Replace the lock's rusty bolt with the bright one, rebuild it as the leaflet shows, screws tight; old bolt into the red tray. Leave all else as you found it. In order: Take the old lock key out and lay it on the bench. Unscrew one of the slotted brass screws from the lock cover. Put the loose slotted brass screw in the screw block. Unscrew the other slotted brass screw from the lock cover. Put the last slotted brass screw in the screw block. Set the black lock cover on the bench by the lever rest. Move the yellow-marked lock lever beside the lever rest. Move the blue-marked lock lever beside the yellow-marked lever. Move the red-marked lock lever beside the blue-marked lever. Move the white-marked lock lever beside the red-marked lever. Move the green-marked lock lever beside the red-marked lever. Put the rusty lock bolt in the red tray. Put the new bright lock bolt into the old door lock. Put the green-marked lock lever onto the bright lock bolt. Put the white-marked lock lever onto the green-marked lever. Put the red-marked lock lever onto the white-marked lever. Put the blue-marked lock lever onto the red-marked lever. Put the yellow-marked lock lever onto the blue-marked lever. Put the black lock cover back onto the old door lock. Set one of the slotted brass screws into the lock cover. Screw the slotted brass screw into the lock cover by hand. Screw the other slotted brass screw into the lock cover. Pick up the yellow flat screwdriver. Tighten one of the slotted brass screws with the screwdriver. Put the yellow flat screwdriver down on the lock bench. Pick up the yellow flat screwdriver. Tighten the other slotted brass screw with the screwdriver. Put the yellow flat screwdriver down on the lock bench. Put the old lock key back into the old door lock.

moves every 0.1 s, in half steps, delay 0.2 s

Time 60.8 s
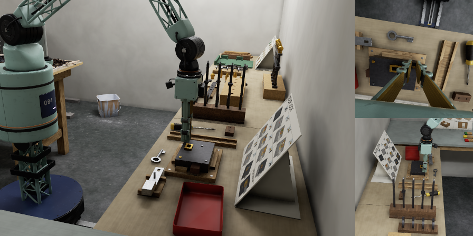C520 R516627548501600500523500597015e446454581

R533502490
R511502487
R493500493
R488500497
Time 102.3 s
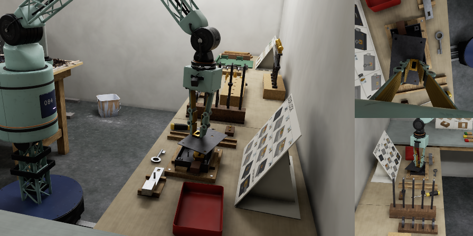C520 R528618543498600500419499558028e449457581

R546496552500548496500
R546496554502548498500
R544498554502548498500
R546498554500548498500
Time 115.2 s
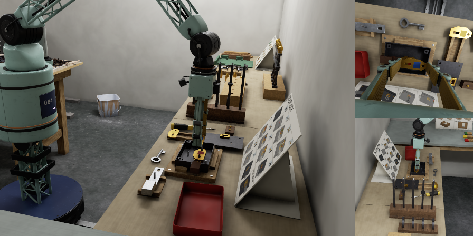C520 R528620537501600500523500597090e448458578

R473498609
R471500610
R473512605
R476528597
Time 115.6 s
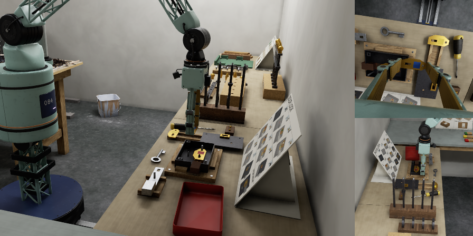C520 R522620561501600499523501597090e447449592

R483550570
R488562543
R494562519
R499550506
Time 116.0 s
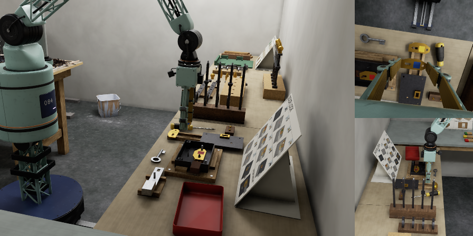C520 R517626581500600498523501597090e450447602

R500532500
R500518500
R498506500
hold
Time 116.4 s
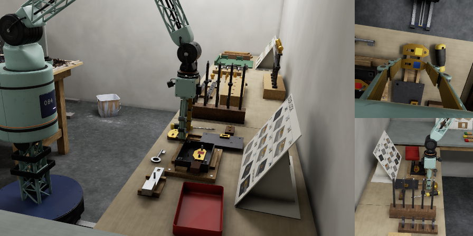C520 R516637583500600500523500597090e455454602

R500500500
hold
R500502500500500500513
hold
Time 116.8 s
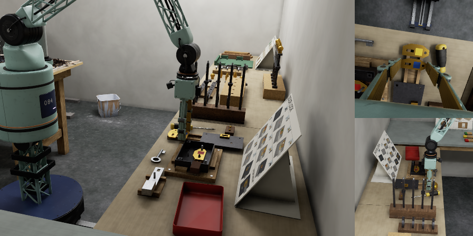C520 R516638583500600500523500597090e455454602

R500500500
hold
hold
R500488500
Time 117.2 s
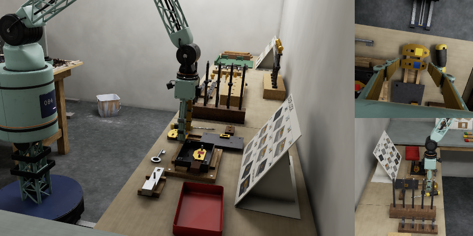C520 R516638583500600500523500597103e455454602

R502468498
R505440485
R509422467
R514432438
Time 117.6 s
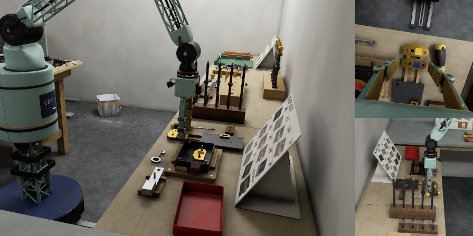C520 R516635583500600500523500597103e454452602

R523458413
R527486395
R527498391
R527502391
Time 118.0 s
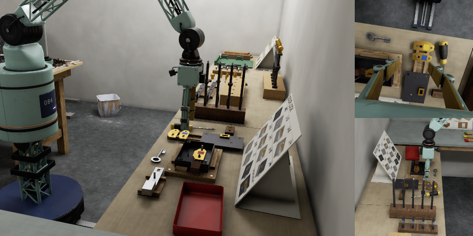C520 R519621571500600500523500597103e448446597

R527502391
R527502391
R527506393
R521526415
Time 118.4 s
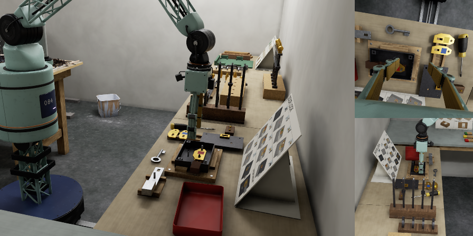C520 R525621548499600501523499597103e448455583

R512550446
R507556475
R503550492
R500534500
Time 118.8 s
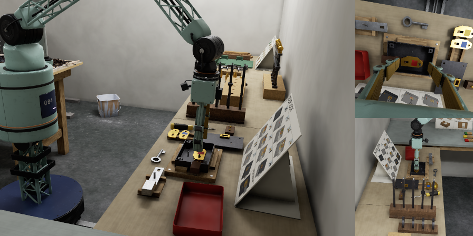C520 R529626530499600502523498597103e450466572

R500520502
hold
R500502500
hold
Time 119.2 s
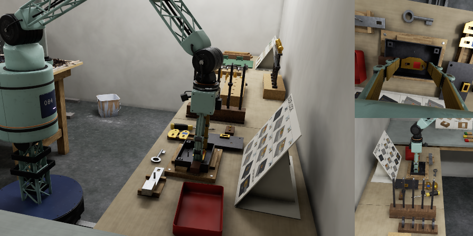C520 R530634529500600501523499597103e452471571

hold
R500500500500502500475
hold
hold
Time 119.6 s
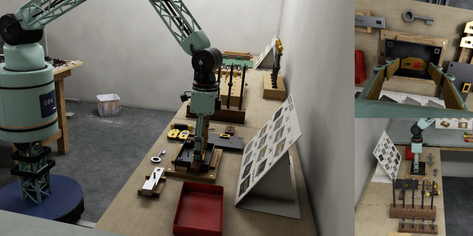C520 R530634529500600500523500597103e452471571

hold
hold
hold
hold
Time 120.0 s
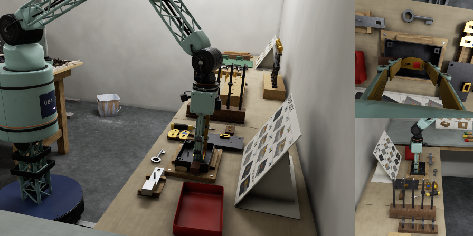C520 R530634529500600500524500597090e452471571

R500488502
R500470502
R499444514
R499428530
R499442566
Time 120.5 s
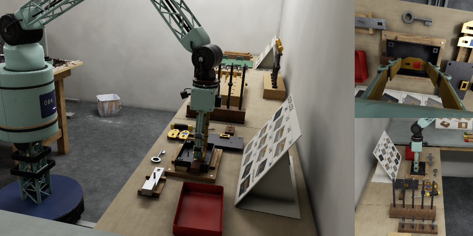C520 R530630529500600500524500597090e451469572

R498472593
R495500607
R496502611
R496498611502498502500
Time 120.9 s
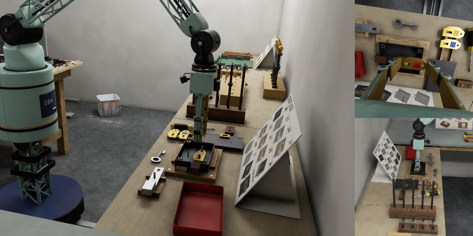C520 R529620544501600499524500597090e449458580

R495500609
R497514601
R497530591
R497552567
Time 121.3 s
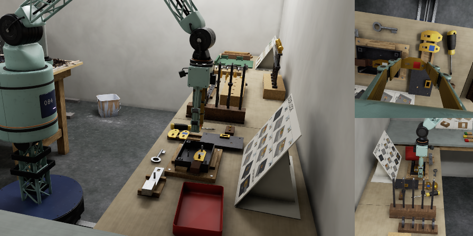C520 R528621568501600499523501597090e451451595

R498562540
R500558516
R500548504
R500528500
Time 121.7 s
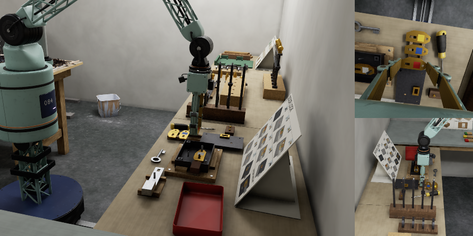C520 R528632581499600499523501597090e456455602

R498516500
R498506500
hold
hold
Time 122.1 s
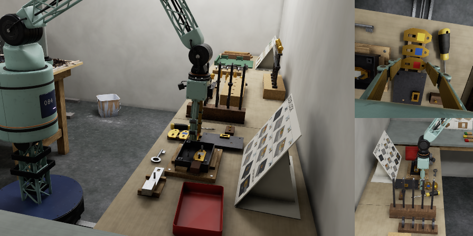C520 R528638581500600500523500597090e458460601

R500502500500500500513
hold
hold
hold
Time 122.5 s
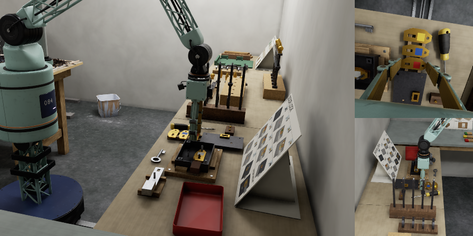C520 R528638581500600500523500597090e458460601

hold
hold
R500500500
hold
R500492500
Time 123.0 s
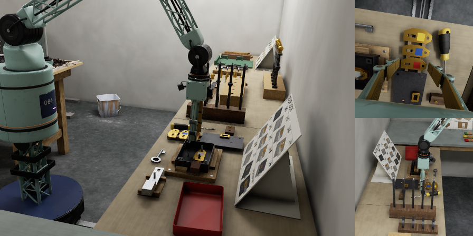C520 R528638581500600500523500597103e458460601

R500480498
R501458492
R502434478
R503424455
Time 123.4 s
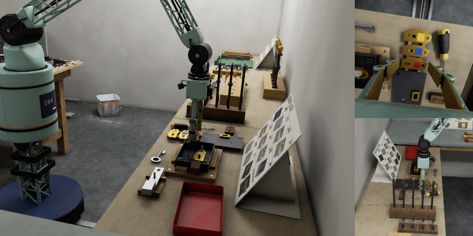C520 R528636581500600500523500597104e458459601

R502442427
R504470405
R505490393
R505498391
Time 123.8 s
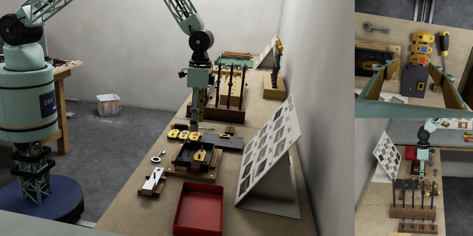C520 R528622571501600500523500597104e452451597

R505502391
R505504391
R505506393
R503520409
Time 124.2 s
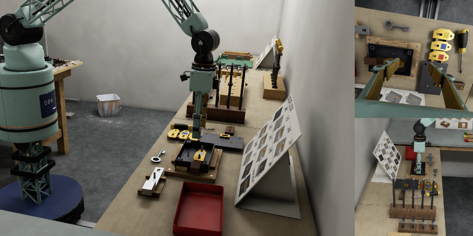C520 R529621548500600501523499597103e450457584

R502544443
R501558476
R501556494
R500538500
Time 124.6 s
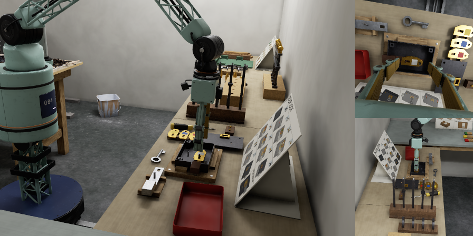C520 R530625530500600502523498597104e450466572

R500522500
R500512500
hold
R500502502
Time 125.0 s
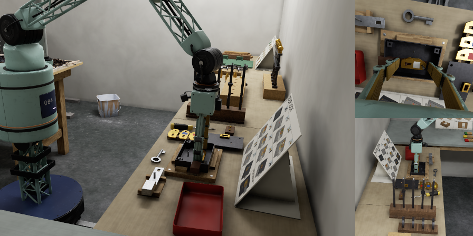C520 R530634529500600501523499597104e452471571

hold
hold
R500500500500500500475
hold
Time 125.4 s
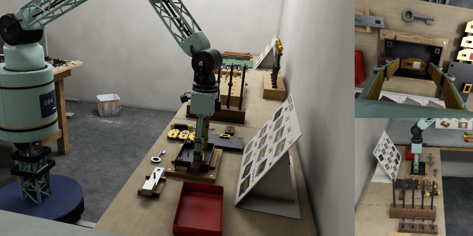C520 R530635529500600500523500597103e453471571

hold
hold
hold
hold
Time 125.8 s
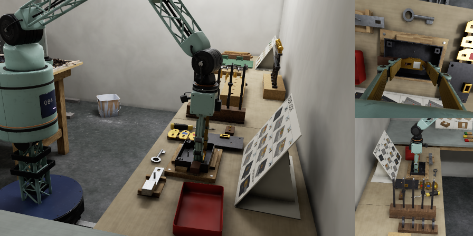C520 R530635529500600500523500597090e453471571

R500496500
R500482500
R498460504
R497434510
R493428529
R485450564
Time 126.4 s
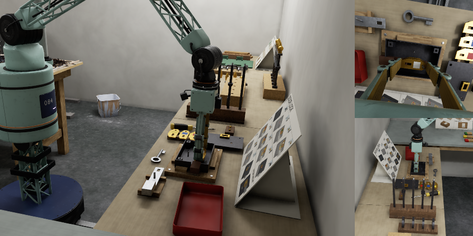C520 R530631529500600500523500597090e451469572

R479480589
R476496599
R474498599
R474498599
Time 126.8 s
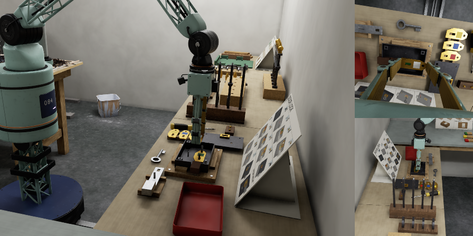C520 R527621541501600499523500597090e448456580

R476500599
R476502599
R476508595
R479524585
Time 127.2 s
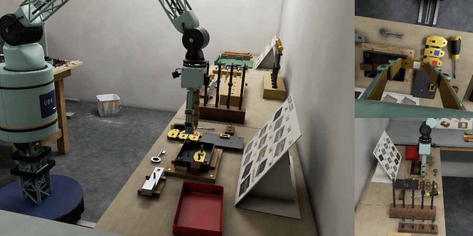C520 R521620562501600499523501597090e447448592

R483542568
R490558543
R494558521502500502500
R499548506
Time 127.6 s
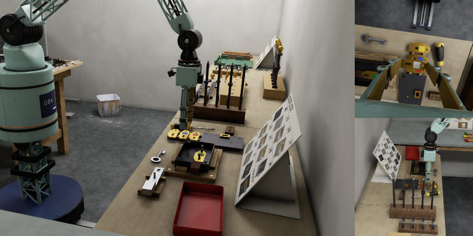C520 R517625581501600499523501597090e449446602

R500530500
R500518500
R498510500
hold
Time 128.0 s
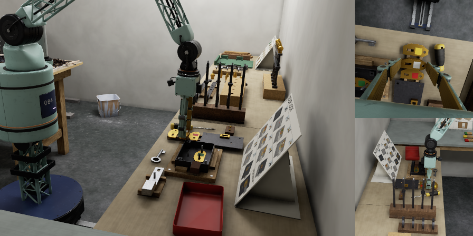C520 R516636583499600500523500597090e454453602

hold
R500500500500500500513
hold
hold
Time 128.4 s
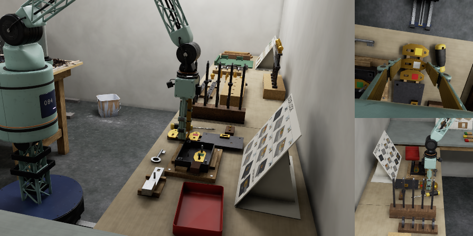C520 R516637584500600500523500597090e454453602

hold
R502494500
R502478500
R503456492
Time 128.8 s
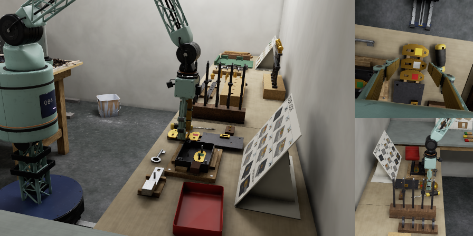C520 R516637584500600500523500597103e454453602

R505430471
R512428446
R520450420
R526480399
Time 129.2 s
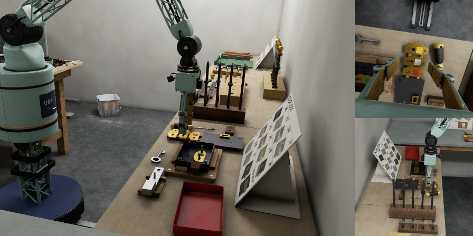C520 R517628581500600500523500597103e450448602

R529498388
R529500388
R529502388
R527504389
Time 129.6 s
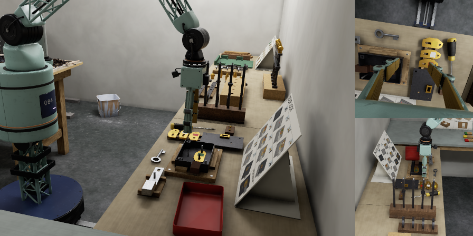C520 R522621561500600501523499597103e448450591

R527508391
R522518407
R514544440
R509562471
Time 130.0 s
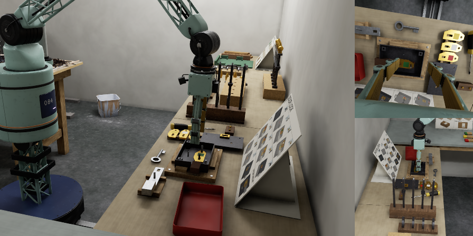C520 R528621537499600501523499597103e449460577

R503562492
R500544500
R500526502
R500514502
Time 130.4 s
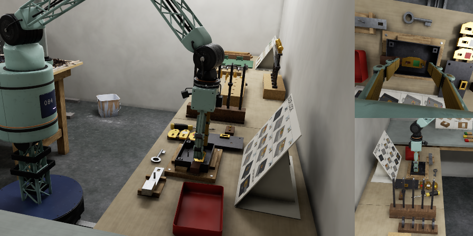C520 R530632529499600501523499597103e452471571

hold
hold
R500502500
hold
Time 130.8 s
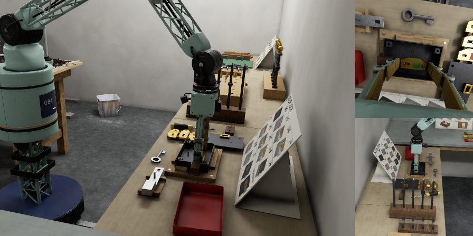C520 R530635529500600500523500597103e453472571

R500502500500500500475
hold
hold
hold
hold
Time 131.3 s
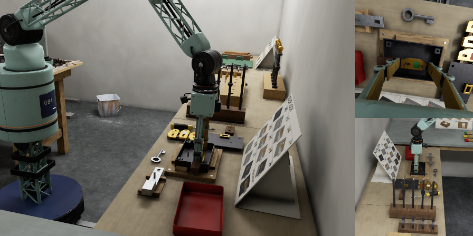C520 R530636529500600500523500597097e453472571

hold
R500496500
R500480500
R500456504
R499426512
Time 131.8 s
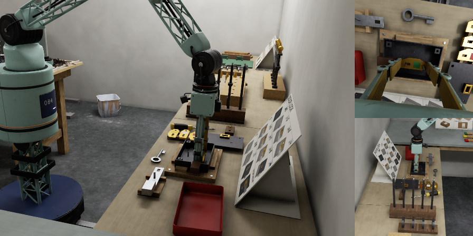C520 R530635529500600500523500597090e453472571

R500422534
R498448575
R497482601
R496498611
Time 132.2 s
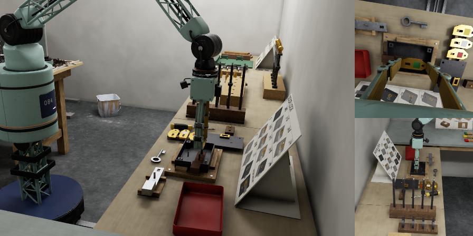C520 R530621534501600499524500597090e449462575

R496498611
R496498611
R495506609
R497516601
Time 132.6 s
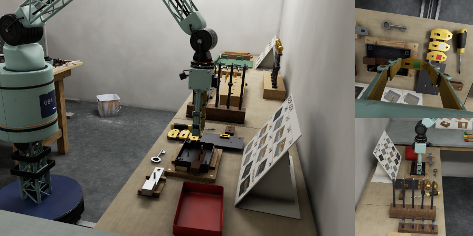C520 R529620558501600498523501597090e450454589

R497532585
R498552559
R499560532
R499554512
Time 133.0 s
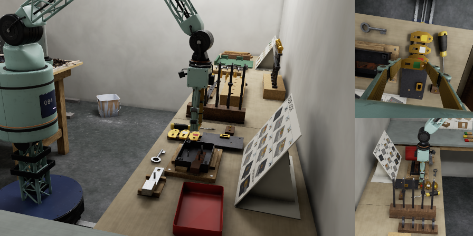C520 R528625578500600498523502597090e453451601

R498538502
R500522498
R500512500
hold
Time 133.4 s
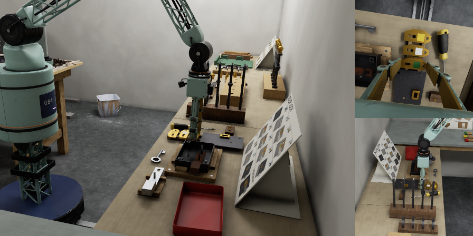C520 R528636581500600500523500597090e458458602

hold
hold
R500502500500500500513
hold
hold
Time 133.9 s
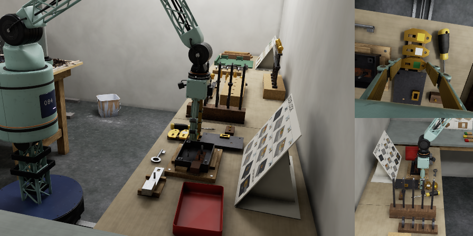C520 R528637581500600500523500597090e458459601

hold
R500494500
R500478500
R499454494
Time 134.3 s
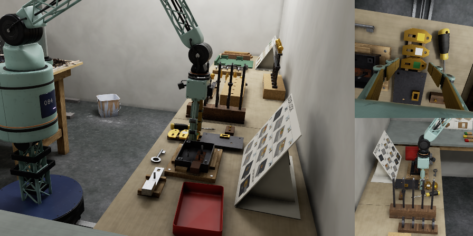C520 R528637581500600500523500597103e458459601

R500428482
R498422460
R496444426
R496476400
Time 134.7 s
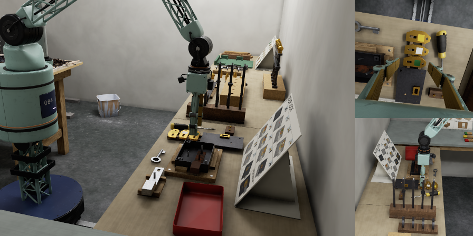C520 R528628579501600500523500597103e454453602

R494496386
R494502386
R494502386
R496500388
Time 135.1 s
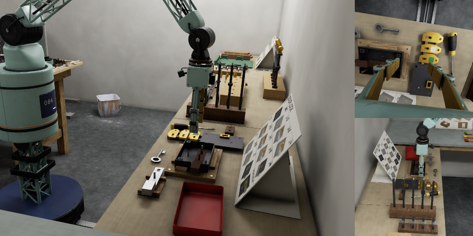C520 R527620560500600500523500597104e449452591

R494500388
R494502386
R494502386
R494504390
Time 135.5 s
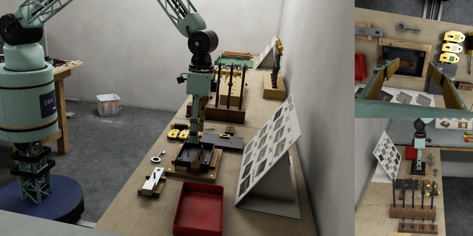C520 R526620536500600501523499597104e447458576

R495510396
R497520414
R499530448
R500530482
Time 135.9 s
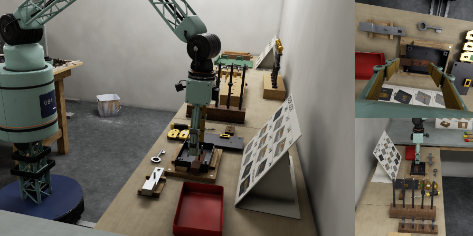C520 R524621512500600501523499597104e445467563

R500518496
hold
hold
hold
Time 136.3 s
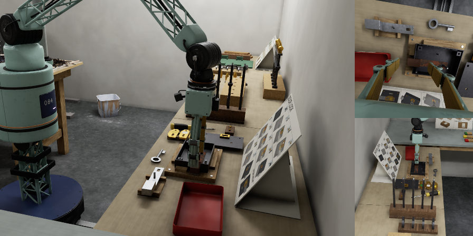C520 R524626505500600501523499597104e445472558

hold
R502514502500500500463
R502528504
R502536502
